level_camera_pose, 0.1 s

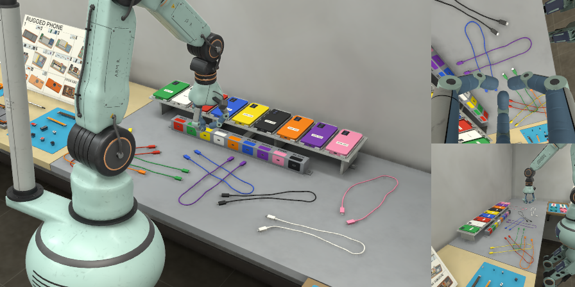R -30 804 1384, -1 100 0, -100 -1 -4, 16, tips 0 -16 132, 14 8 133, -14 8 133. Base. Camera 1019, 0 53 85, 100 0 0
R492701596499600500400499496016t500500500i500500500m500500500 B500500500

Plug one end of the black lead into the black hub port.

R498713594500600500400500496016
